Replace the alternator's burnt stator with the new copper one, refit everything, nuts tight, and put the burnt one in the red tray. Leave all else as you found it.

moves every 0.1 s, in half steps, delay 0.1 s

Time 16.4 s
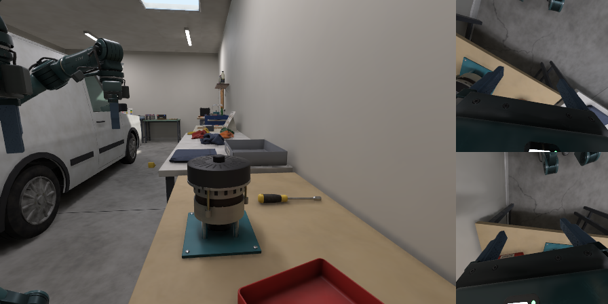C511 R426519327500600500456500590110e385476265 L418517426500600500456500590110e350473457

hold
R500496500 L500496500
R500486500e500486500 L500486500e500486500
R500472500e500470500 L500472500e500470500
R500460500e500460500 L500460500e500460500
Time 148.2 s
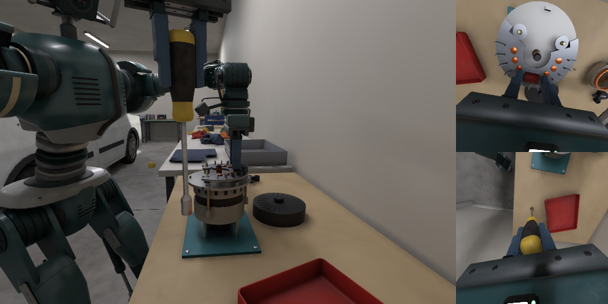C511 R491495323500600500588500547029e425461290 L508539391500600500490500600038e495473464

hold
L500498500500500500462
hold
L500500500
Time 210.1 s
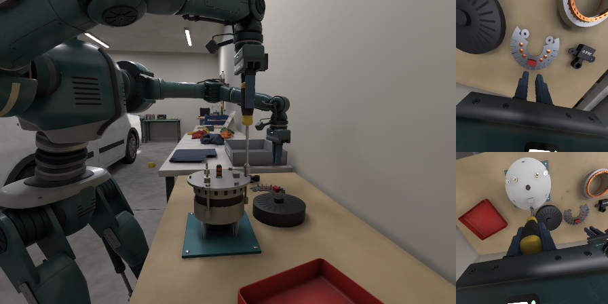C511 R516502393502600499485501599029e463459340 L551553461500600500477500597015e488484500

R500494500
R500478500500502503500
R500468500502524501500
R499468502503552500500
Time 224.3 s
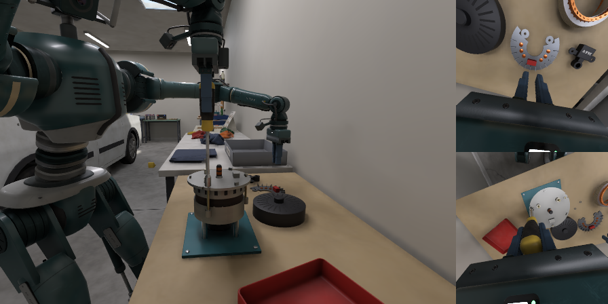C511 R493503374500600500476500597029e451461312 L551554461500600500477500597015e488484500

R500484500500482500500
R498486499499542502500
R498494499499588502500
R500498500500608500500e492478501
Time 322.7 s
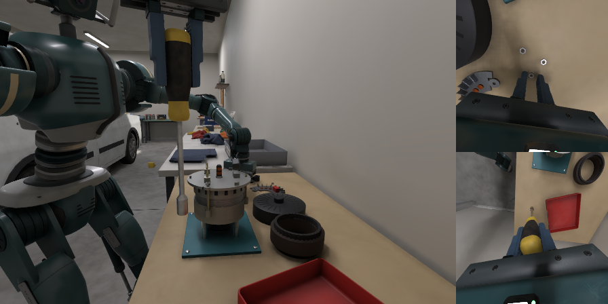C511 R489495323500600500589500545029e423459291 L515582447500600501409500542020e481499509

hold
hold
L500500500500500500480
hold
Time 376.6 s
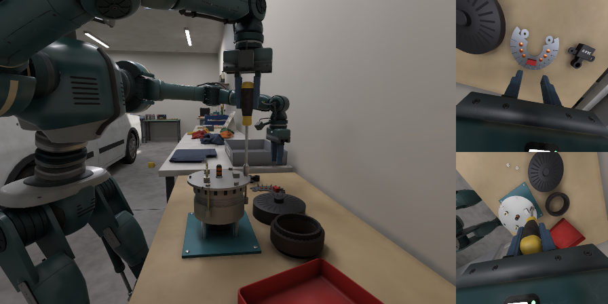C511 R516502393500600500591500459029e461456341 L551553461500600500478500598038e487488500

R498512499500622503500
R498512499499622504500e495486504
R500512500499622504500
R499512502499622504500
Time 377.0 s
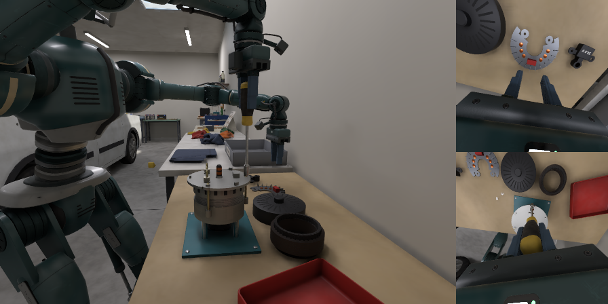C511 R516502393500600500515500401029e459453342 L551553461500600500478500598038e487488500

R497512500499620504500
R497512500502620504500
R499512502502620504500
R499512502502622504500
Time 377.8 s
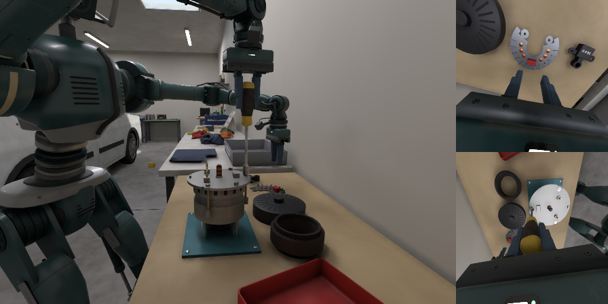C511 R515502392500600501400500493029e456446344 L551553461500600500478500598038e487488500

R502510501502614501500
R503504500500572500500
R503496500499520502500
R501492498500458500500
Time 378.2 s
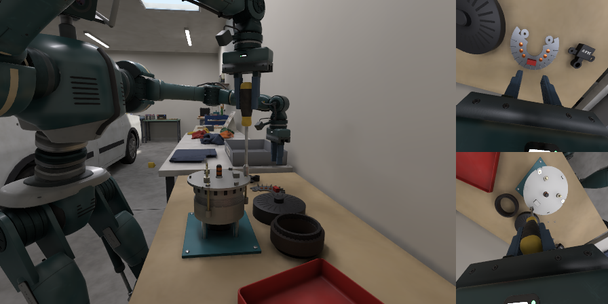C511 R516502393500600501408500540029e455443346 L551553461500600500478500598038e487488500

R500492500498408499500
R497498500500386497500
R499500502500382497500
R500502500500382497500
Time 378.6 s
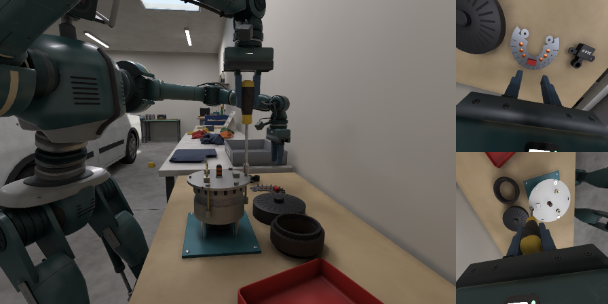C511 R515501393500600501405501470029e457447344 L551553461500600500478500598038e487488500

R500500500500380500500
R500500500500382500500e507514498
R500500500501380498500
R499500502500382497500
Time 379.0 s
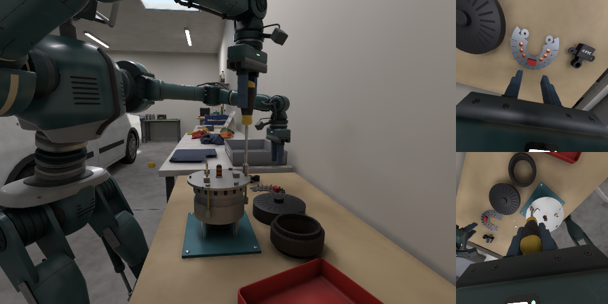C511 R516501393499600501463501407029e458450343 L551553461500600500478500598038e487487500

R500500500500382497500
R500500500501382498500
R500500500501384498500
R500502500498382499500
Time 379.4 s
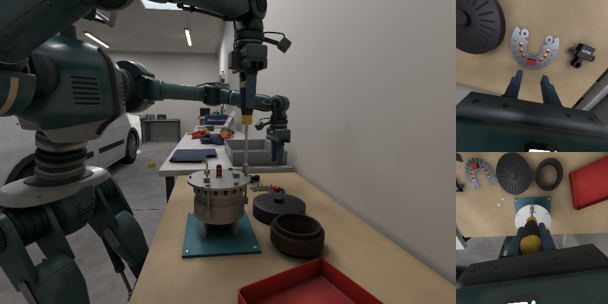C511 R515501393499600500557501418029e460454342 L551553461500600500478500598038e487488500

R499500502498380499500
R499500502500382500500e502506501
R500500500501384498500
R502500501501382498500
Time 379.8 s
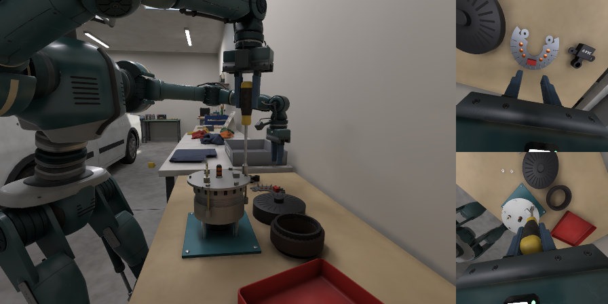C511 R515502393499600499598500481029e461456342 L551553461500600500478500598038e487488500

R500500500501382498500
R500500500500382500500
R500502500498390499500
R499506502498428499500
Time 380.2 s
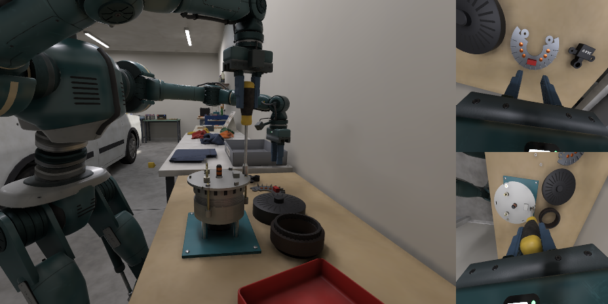C511 R516502393500600499579501562029e462459341 L551553461500600500478500598038e487488500

R500510500500474500500
R500512500
hold
hold
R500512500502550501500
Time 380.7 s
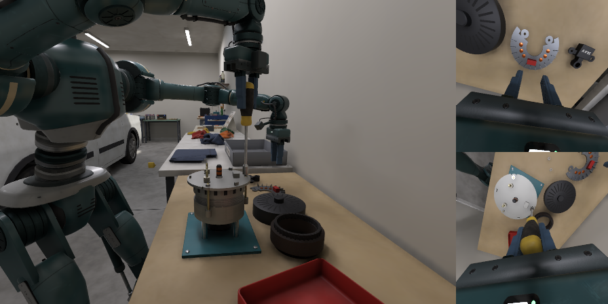C511 R515502393500600499571500571029e462459341 L551553461500600500478500598038e487488500

R500512500500598503500
R500512500500620503500
R500512500500620503500e496488502
R500512500500622503500
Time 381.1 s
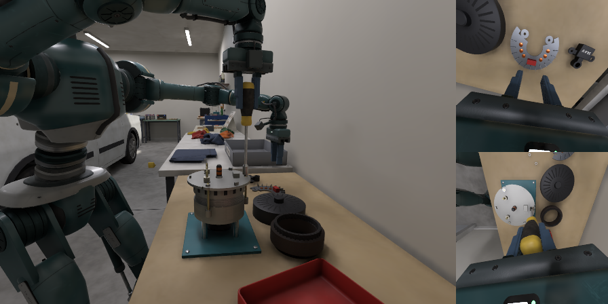C511 R515502393500600500599500511029e461457341 L551553461500600500478500598038e487488500

R500512500499622504500
R500512500499622504500
R500512500499622504500
R498512499500620503500
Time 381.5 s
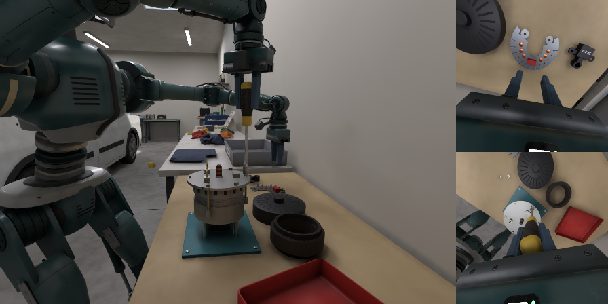C511 R516502393500600500564500423029e460455342 L551553461500600500478500598038e487488500

R498512499499622504500
R500512500499620504500
R500512500499620504500
R498512499499620504500
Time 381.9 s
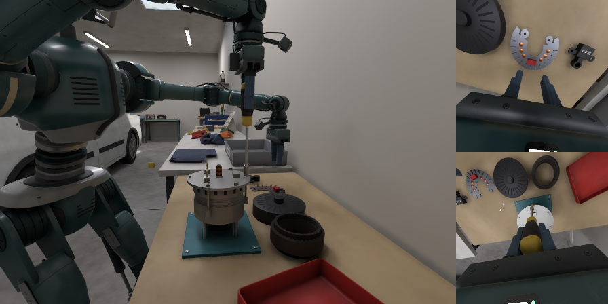C511 R516502393500600501481501402029e459452342 L551553461500600500478500598038e487488500

R498512499500620503500e494482505
R498512499502620504500e494480505
R499512502501620506500
R499512502501622506500
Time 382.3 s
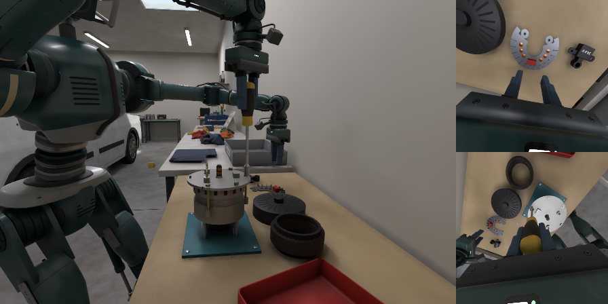C511 R516502392501600501419502442029e457448343 L551553461500600500478500598038e487488500

R499512502502622504500
R499512502500620503500
R500512503500612503500
R502504501500572503500
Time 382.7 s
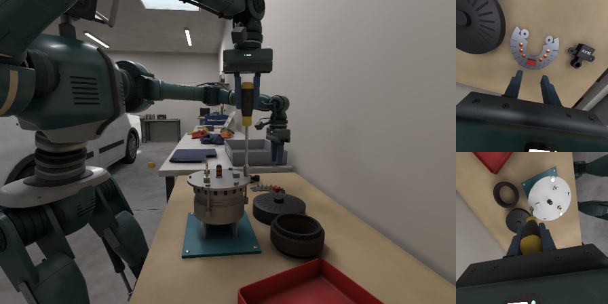C511 R515502392501600500406501535029e456444345 L551553461500600500478500598038e487488500

R502496501502520501500
R500494500501460498500
R500494500501414498500
R500498500500392500500
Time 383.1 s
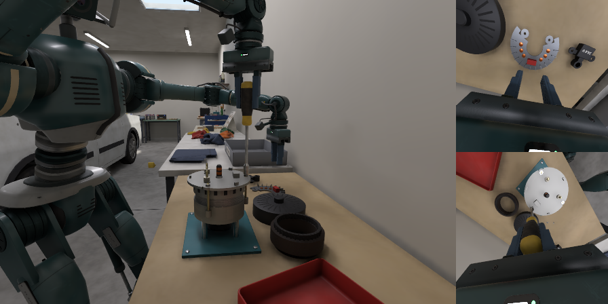C511 R515501393501600501401500514029e456445345 L551553461500600500478500598038e487488500

R502500501500386497500
R500500500500388497500
R497500500500388497500
R500500500501388498500
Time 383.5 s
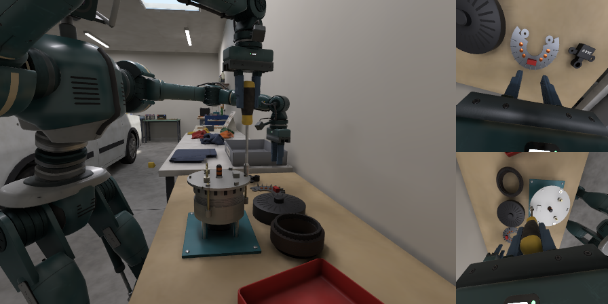C511 R515501393500600501424501435029e458449343 L551553461500600500478500598038e487488500

R500500500500390500500e506512499
R500500500498388499500
R499500502500386497500
R500502500501388498500
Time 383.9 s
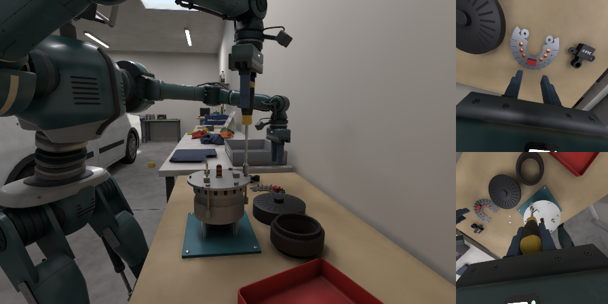C511 R515501393499600500486500401029e459452342 L551553461500600500478500598038e487488500

R500500500501388498500
R500500500500386497500
R500500500500388497500
R500500500500388500500
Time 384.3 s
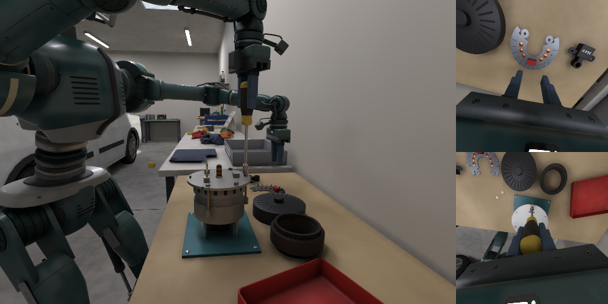C511 R516501393500600500564500424029e460455341 L551553461500600500478500598038e487488500

R500500500500388500500
R500500503501388498500e502504501
R499500502500388497500
R500500500498388499500
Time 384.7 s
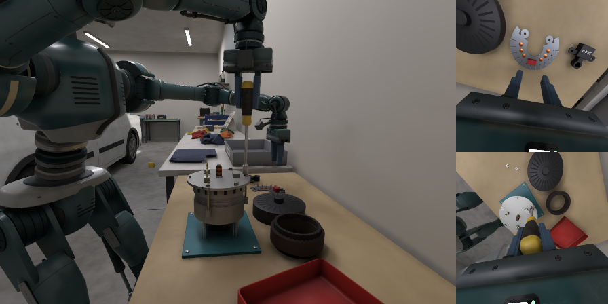C511 R516502393499600500600501496029e461457341 L551553461500600500478500598038e487488500

R500500500500386500500
R500500500500386500500
R500500500501386498500
R500500500501388498500
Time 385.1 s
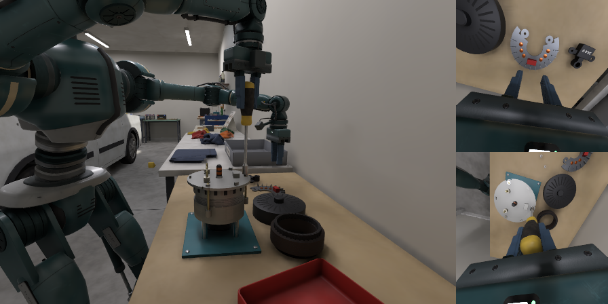C511 R516502393500600499570501572029e462460341 L551553461500600500478500598038e487488500

R500500500500386497500
R499500502498386499500
R499500502500396500500
R502506501500436500500
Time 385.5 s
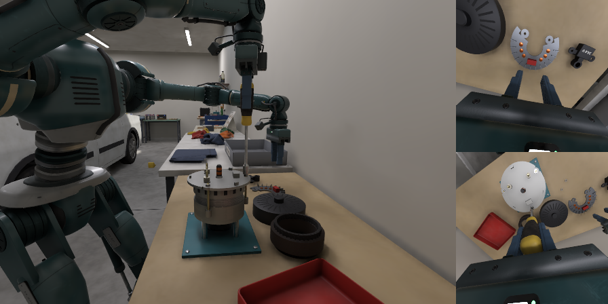C511 R515502393501600499493501600029e462462341 L551553461500600500478500598038e487488500

R500512500500476500500
hold
hold
hold
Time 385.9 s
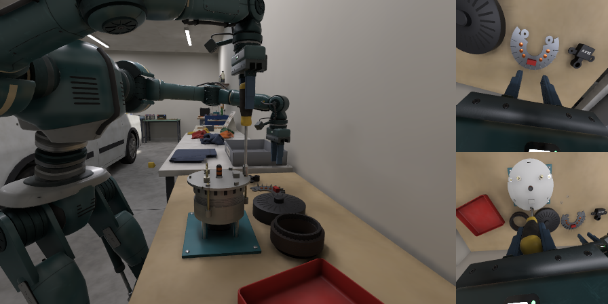C511 R515502393501600500474501596029e463462341 L551553461500600500478500598038e487488500

hold
R501510498500548500500
R501512498499594502500e497492500
R501512498500612503500
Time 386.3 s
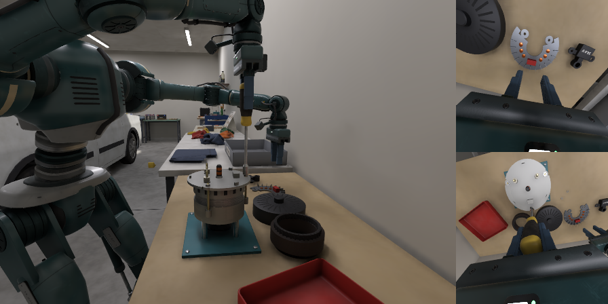C511 R516502393501600500516500599029e462461340 L551553461500600500478500598038e487488500

R501512498500616503500
R500512500499616504500
R500512500499614504500
R498512499499614504500
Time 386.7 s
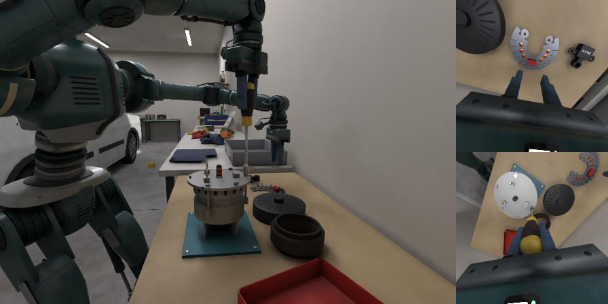C511 R516502393501600499578500563029e462459341 L551553461500600500478500598038e487488500

R498512499500616503500
R498512499499616504500
R498512499499614504500
R498512499499616504500
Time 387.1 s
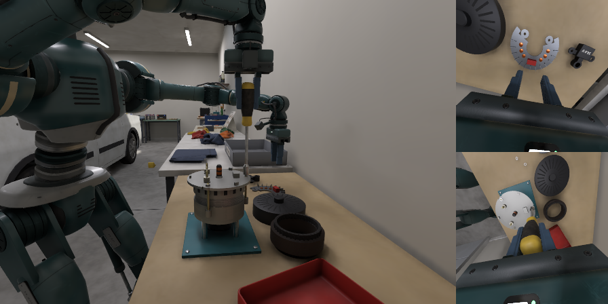C511 R516502393500600500596500474029e461458341 L551553461500600500478500598038e487488500

R498512499499614504500e495486504
R498512499499614504500e495486504
R499512502500614503500
R499512502500616503500
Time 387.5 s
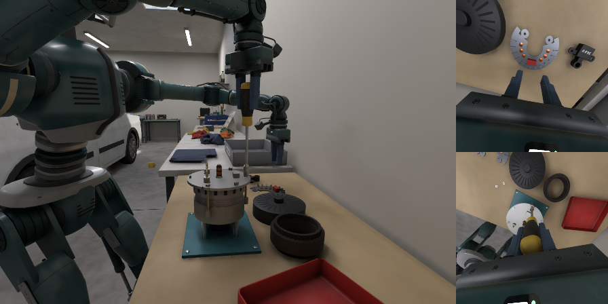C511 R516502393500600500554500416029e460454342 L551553461500600500478500598038e487488500

R499512502502614504500
R500512500502614504500
R500512500500614503500
R500512503500614503500
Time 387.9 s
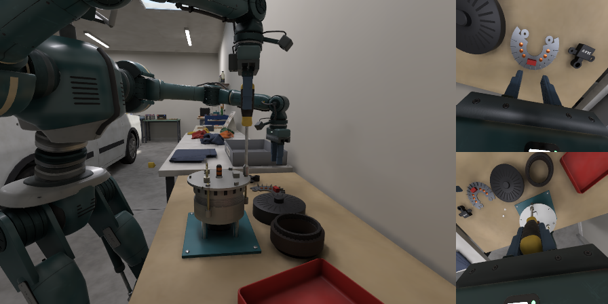C511 R515502392500600501474501404029e459452342 L551553461500600500478500598038e487488500

R502512501500614503500
R502512501500616503500
R500512500500614503500
R498502499499612502500
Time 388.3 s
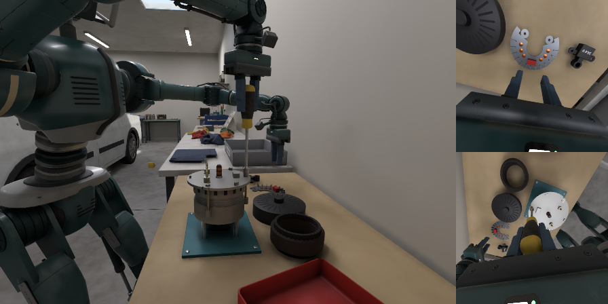C511 R516504393500600501411500455029e458449343 L551553461500600500478500598038e487488500

R500502500499614502500e490478510
R501502498500614503500
R501502498499606502500
R501502498499568502500
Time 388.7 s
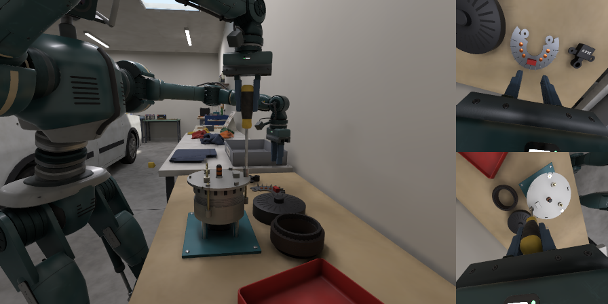C511 R516504393501600501406500535029e456445344 L551553461500600500478500598038e487487500

hold
hold
R498502499498500499500
hold
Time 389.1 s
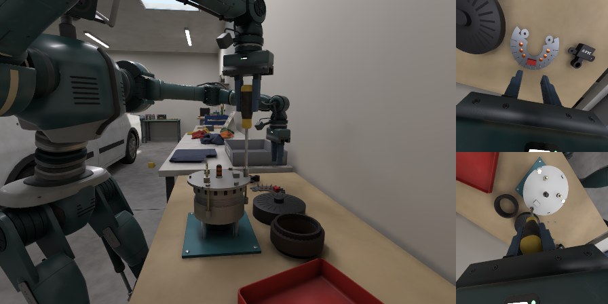C511 R515504393501600501411501545029e456445345 L551553461500600500478500598038e487487500

R501502498
hold
hold
R501494498
R501486498498490499500
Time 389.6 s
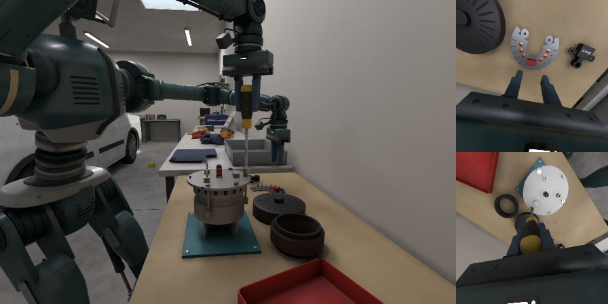C511 R516504393501600501411500545029e456445345 L551553461500600500478500598038e487488500

R501486498498450499500
R500492500498408499500
R500498500500388497500
R500500500501382498500
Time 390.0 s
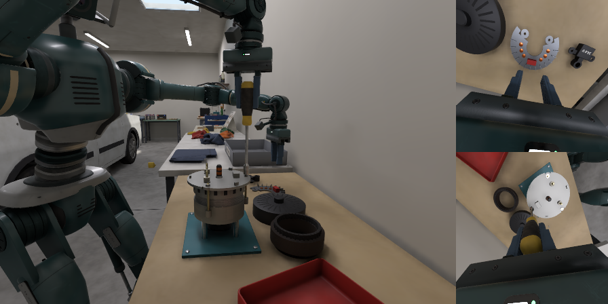C511 R516502392500600500400500501029e457447344 L551553461500600500478500598038e487487500

R499500502501380498500
R500500500500382497500
R498502499500382497500
R498502499498382499500e504512498
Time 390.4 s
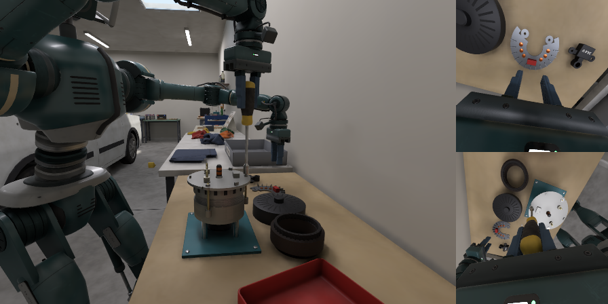C511 R516502392500600501445501416029e459451342 L551553461500600500478500598038e487487500

R500500500500382500500
R499500502500380500500
R500500500501380498500
R500500500501382498500
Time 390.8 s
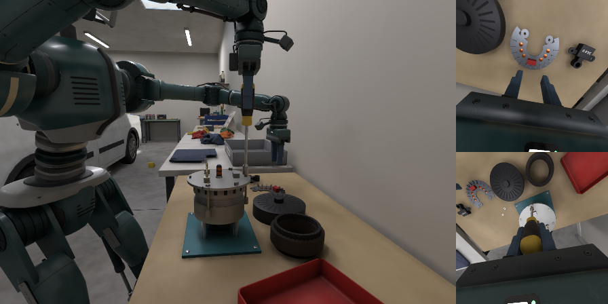C511 R515502392499600500519500402029e460454342 L551553461500600500478500598038e487488500

R500500500501382498500
R500502500500380497500
R500500500500380497500e503506500
R500500500500384500500
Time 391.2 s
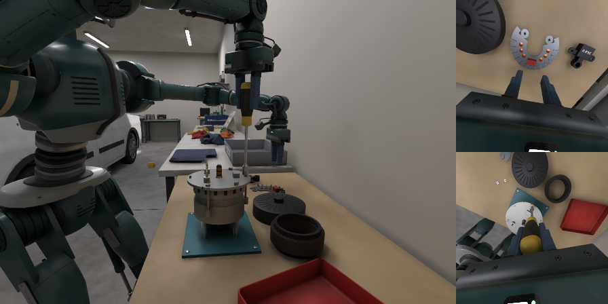C511 R516502392500600500588500452029e461457341 L551553461500600500478500598038e487488501

R500500500500382500500
R500502500500382500500
R498500499500380500500
R498502499500388500500
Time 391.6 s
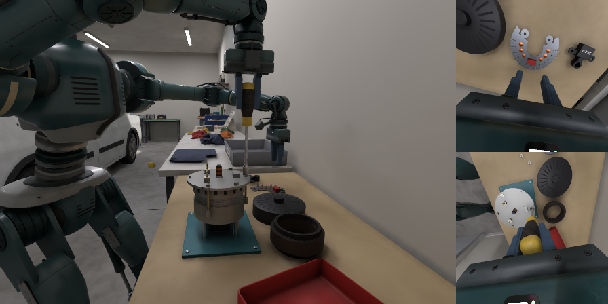C511 R516502392500600499589500546029e462459341 L551553461500600500478500598038e487488501

R498508499500428500500
R500512500
R500514500
R500514500499500502500
